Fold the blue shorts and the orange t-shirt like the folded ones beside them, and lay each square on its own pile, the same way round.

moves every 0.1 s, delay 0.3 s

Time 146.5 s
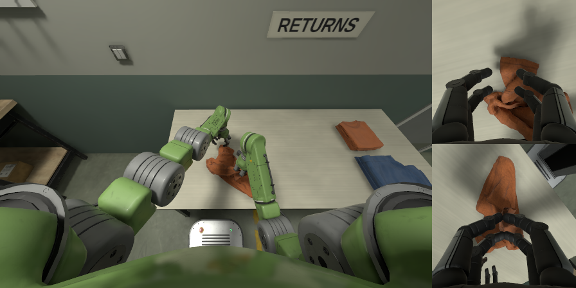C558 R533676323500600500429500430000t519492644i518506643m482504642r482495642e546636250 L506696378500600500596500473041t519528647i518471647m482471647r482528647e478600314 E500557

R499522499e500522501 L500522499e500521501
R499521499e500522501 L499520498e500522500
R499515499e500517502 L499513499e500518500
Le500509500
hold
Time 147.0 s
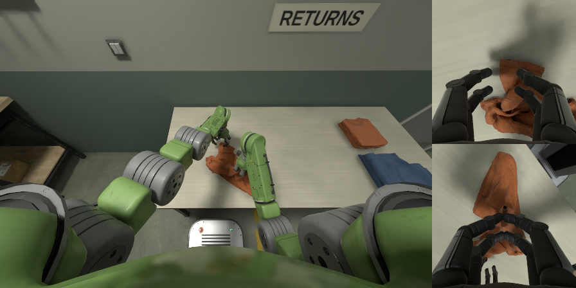C558 R533676322500600500429500430000t519492644i518506643m482504642r482495642e546637250 L506696378500600500596500473041t519528647i518471647m482471647r482528647e478600314 E500557

hold
hold
hold
hold
L499500497
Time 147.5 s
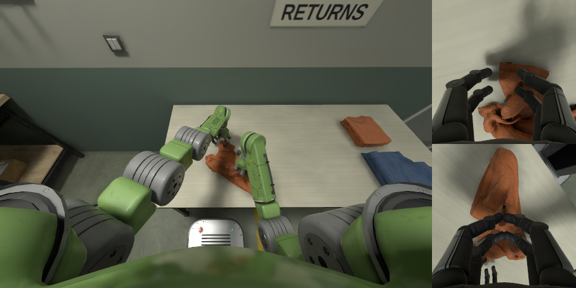C558 R532675323500600500429500430000t519492644i518506643m482504642r482495642e546636250 L506695379500600500596500473041t519528647i518471647m482471647r482528647e478600314 E500557

L500500497
hold
hold
hold
hold
hold
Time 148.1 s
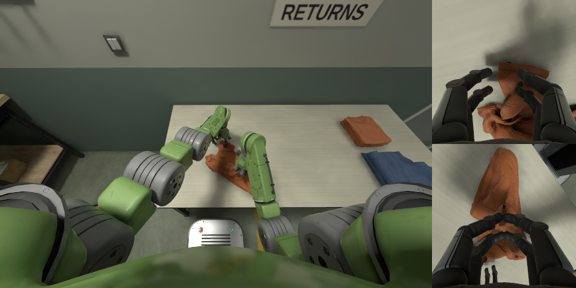C558 R532675323500600500429500430000t519492644i518506643m482504642r482495642e546636250 L506696378500600500596500473041t519528647i518471647m482471647r482528647e478600314 E500557

L499500497
L498501497
hold
L499499497
L499499497
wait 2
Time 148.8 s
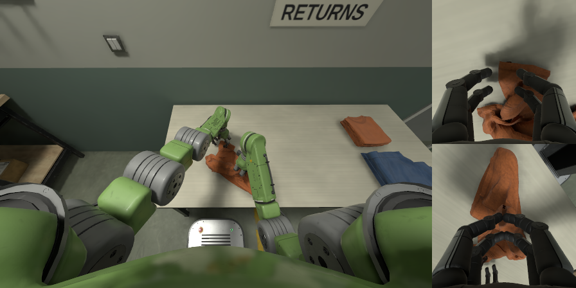C558 R532675323500600500429500430000t519492644i518506643m482504642r482495642e546636250 L506696378500600500596500473041t519528647i518471647m482471647r482528647e478600314 E500557

L499499498
L499500497
L499500497
L499500497
hold
hold
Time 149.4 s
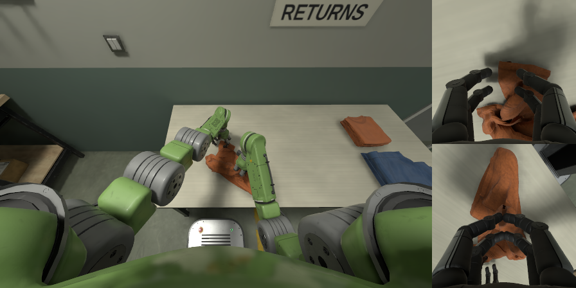C558 R532675323500600500429500430000t519492644i518506643m482504642r482495642e546636250 L506697378500600500596500473041t519528647i518471647m482471647r482528647e478600313 E500557

hold
Le501493504
L499499499
Re500502502 Le499506499
Le496522492
Re500503503 Le496526490
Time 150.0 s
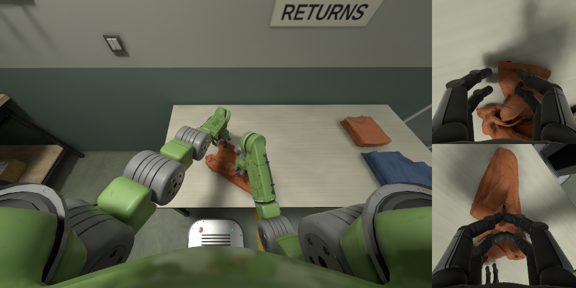C558 R532675323500600500429500430000t519492644i518506643m482504642r482495642e546636250 L506697378500600500596500473041t519528647i518471647m482471647r482528647e478599314 E500557

Re500503503 Le496522492
Re499504503 Le497518495
R500499499e499504503 Le498516496
Re499504503 Le498515497
Re499503503 Le499514498
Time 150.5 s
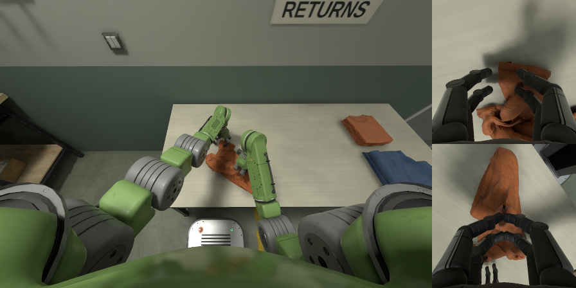C558 R533672323500600500429500430000t519492644i518506643m482504642r482495642e546634251 L506694378500600500596500473041t519528647i518471647m482471647r482528647e477607310 E500557

R499499499e499503503 Le499513498
Re500503503 Le500512499
Re499503503 Le500511500
Re499503503 Le500510500
Re499502503 Le500509501
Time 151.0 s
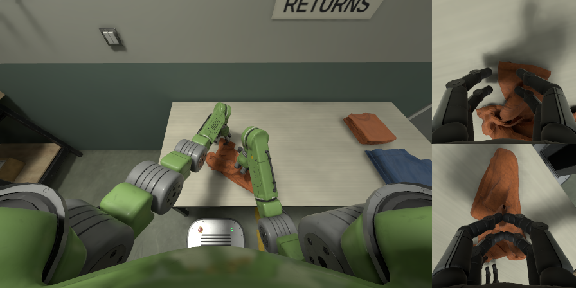C558 R533667323500600500429500430000t519492644i518506643m482504642r482495642e546631251 L506689378500600500596500473041t519528647i518471647m482471647r482528647e476609308 E500557

Re499501502 Le500507501
Re499501502 Le500505501
Re499500502 Le501504501
Re499500502 Le501503502
hold
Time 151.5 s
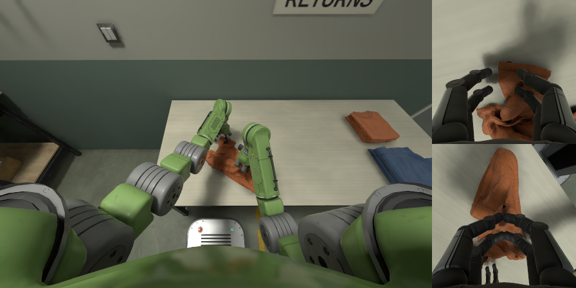C558 R533663323500600500429500430000t519492644i518506643m482504642r482495642e546628252 L506684378500600500596500473041t519528647i518471647m482471647r482528647e475611307 E500557

hold
Re499500501 Le501499502
hold
hold
hold
L501502499
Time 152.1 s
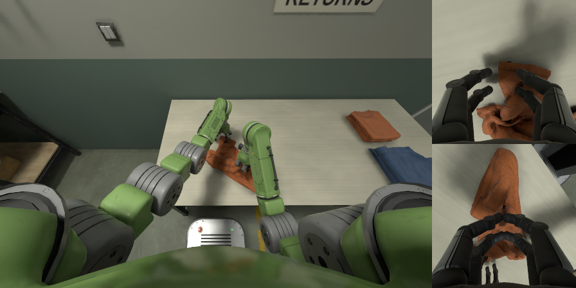C558 R533661323500600500429500430000t519492644i518506643m482504642r482495642e546627252 L506683378500600500596500473041t519528647i518471647m482471647r482528647e475612307 E500557

L502504500
L503505501
L503504501
hold
L500500499
hold
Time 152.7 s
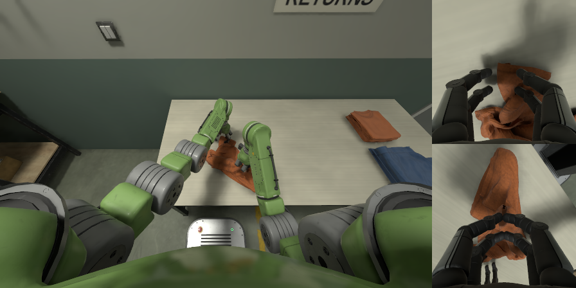C558 R533661323500600500429500430000t519492644i518506643m482504642r482495642e546627252 L507685378500600500596500473041t519528647i518471647m482471647r482528647e477609308 E500557

hold
R499500499
hold
L499498499
hold
L499498498
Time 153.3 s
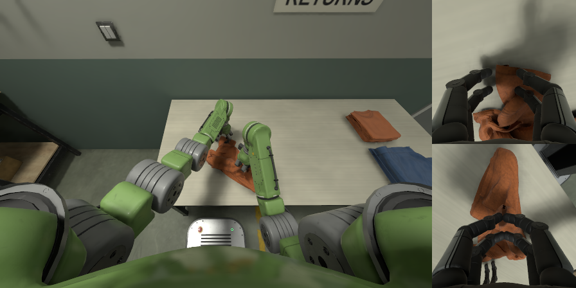C558 R532662323500600500429500430000t519492644i518506643m482504642r482495642e546627252 L507686378500600500596500473041t519528647i518471647m482471647r482528647e477609308 E500557

hold
hold
hold
hold
hold
